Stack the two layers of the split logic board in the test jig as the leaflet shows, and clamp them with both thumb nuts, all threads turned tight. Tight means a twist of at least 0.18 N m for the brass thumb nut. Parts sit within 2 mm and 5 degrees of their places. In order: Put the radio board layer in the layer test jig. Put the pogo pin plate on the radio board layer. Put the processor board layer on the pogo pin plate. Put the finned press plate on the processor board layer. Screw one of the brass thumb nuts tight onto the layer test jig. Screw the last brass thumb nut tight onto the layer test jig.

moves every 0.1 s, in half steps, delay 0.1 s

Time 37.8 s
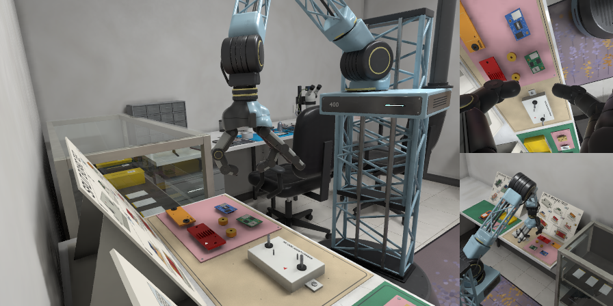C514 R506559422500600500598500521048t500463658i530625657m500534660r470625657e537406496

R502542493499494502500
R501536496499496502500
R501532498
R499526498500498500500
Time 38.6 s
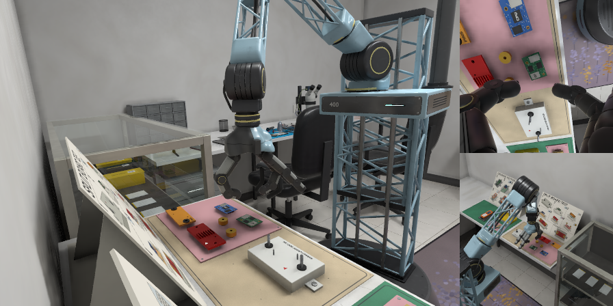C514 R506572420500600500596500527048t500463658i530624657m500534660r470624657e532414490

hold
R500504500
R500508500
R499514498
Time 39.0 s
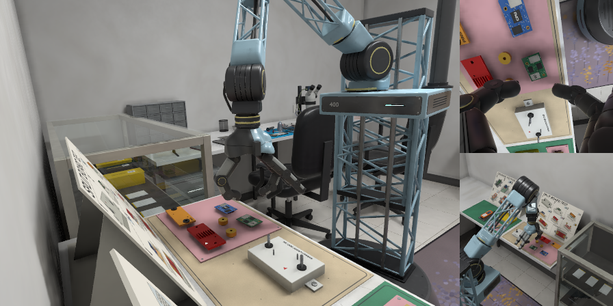C514 R506573421500600500596500527048t500463658i530624657m500534660r470624657e532415490

R499524498
R499536498
R501544496500502500500
R501548496
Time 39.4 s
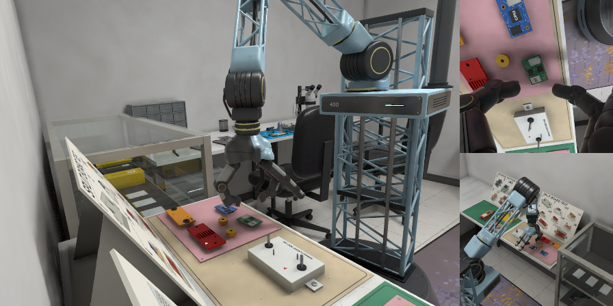C514 R506578420500600500596500527048t500463658i530624657m500534660r470624657e531418488

R499546498
R500540500
R500528500
R500518500
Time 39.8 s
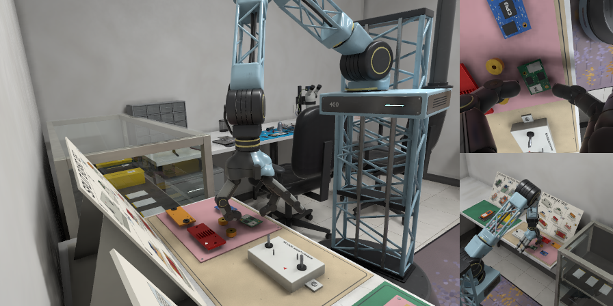C514 R506587420500600500596500526048t500463658i530624657m500534660r470624657e528424484

R500512500
R500508500
hold
hold
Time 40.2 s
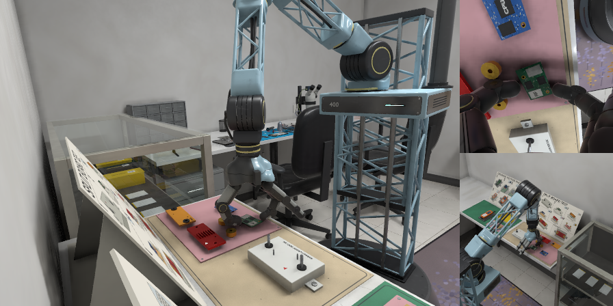C514 R506590420500600500596500526048t500463658i530624657m500534660r470624657e527425483

Rt500501500m500498501
R499502498t500505500m500495501
Rt500508500m500492500
Rt500510500m500495500
Rt500506500m500495500
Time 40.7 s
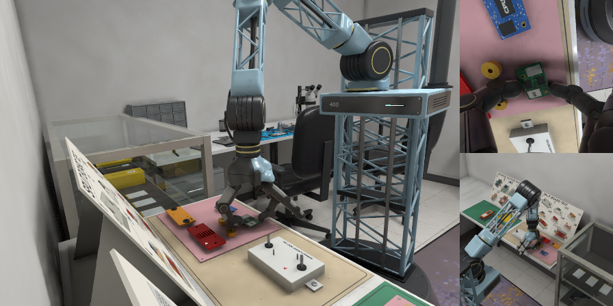C514 R506590420500600500596500526038t500468658i530624657m500529660r470624657e527426483

Rt500499499m500498499
Rt500499499i500496503m500495498r500496503
Ri500493506r500493506
Rt500501499i500493506r500493506
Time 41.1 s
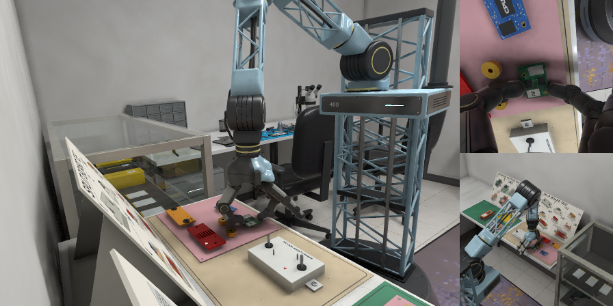C514 R506590420500600500596500526033t500470658i530622659m500527659r470622659e527425483

Rt500502500i500492506r500492506
hold
R500502500t500502500i500495503r500495503
Ri500495503m500498500r500495503
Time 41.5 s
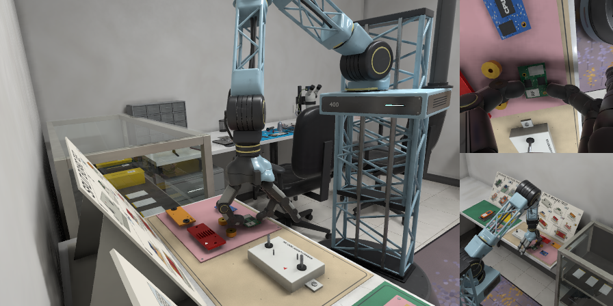C514 R506590420500600500596500526031t500471658i530613666m500525659r470613666e527425483

R500502500
R500500500i500497502r500497502
hold
R501498498
R501496498
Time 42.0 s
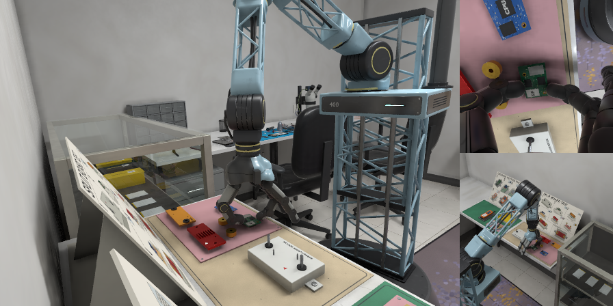C514 R506589420500600500596500526031t500471658i530608669m500525660r470608669e527425483

R500494500
R500490500
R500486500
R500482500
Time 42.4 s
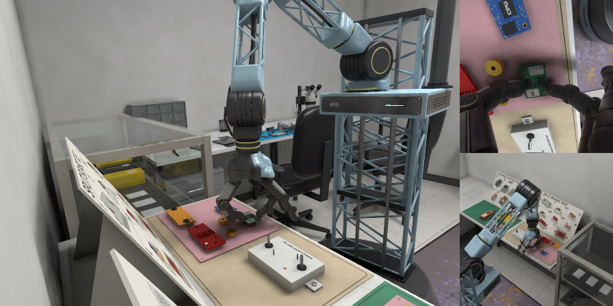C514 R506587420500600500596500526031t500471658i530608669m500525660r470608669e528424484

R500480500
R502488499t500503499m500497499
R502498499
hold
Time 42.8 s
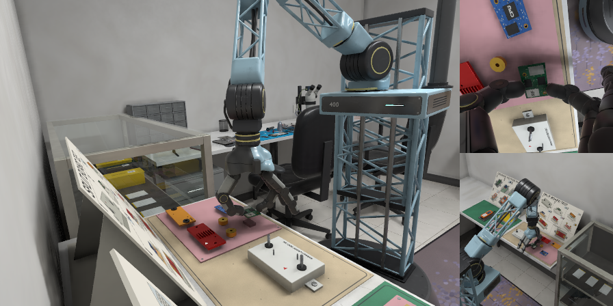C514 R506583420500600500597500526031t500471658i530608669m500525660r470608669e529421485

hold
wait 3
R499504498
hold
hold
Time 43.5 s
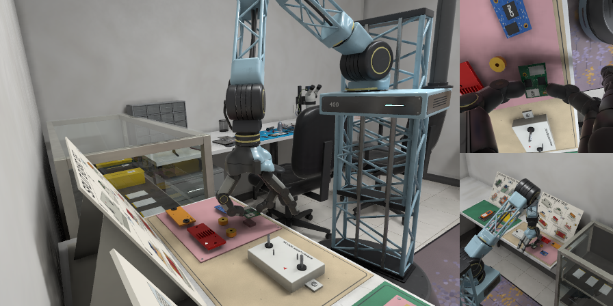C514 R506584420500600500596500526031t500471658i530608669m500525660r470608669e529421485

hold
R502496499
R501488498
R504474491
R505466482
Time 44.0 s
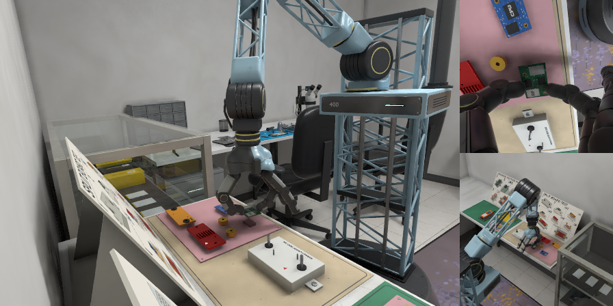C514 R506582420500600500596500526031t500471658i530608669m500525660r470608669e529421486

R513466463500498500500
R519472443499496498500
R526484422500494500500
R529496411500494500500
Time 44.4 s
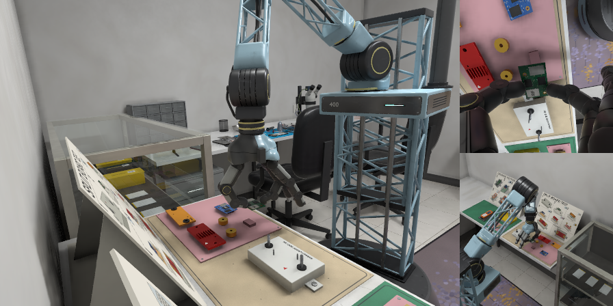C514 R509575412500600500596500528031t500471658i530608669m500525660r470608669e532418485

R533500403500494500500
R531502404500494500500
R529504411498494501500
R527504418498494501500
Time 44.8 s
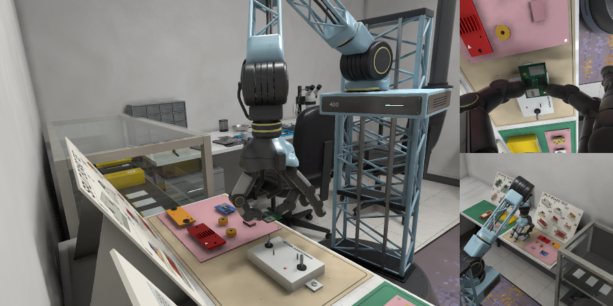C514 R515574392500600500595500532031t500471658i530608669m500525660r470608669e534423472

R523512433498494501500
R517522450
R508536471
R503540489
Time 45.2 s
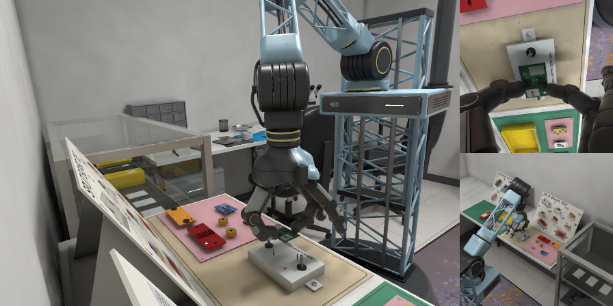C514 R520576377500600500593500536031t500471658i530608669m500525660r470608669e536430463

R502534499
R500520500
R500510500
hold
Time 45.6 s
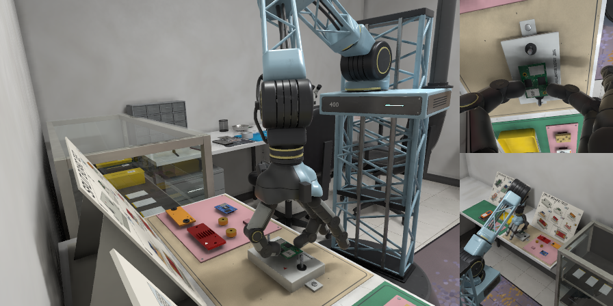C514 R521583376500600499593500536031t500471658i530608669m500525660r470608669e536434460

hold
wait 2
R501504502
R499504504
R499504504502500499500
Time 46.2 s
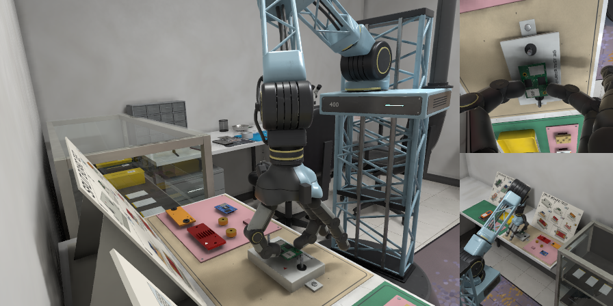C514 R521583376500600499593500536031t500471658i530608669m500525660r470608669e536435460

R501506502
R502508499
R500508500
R500508500
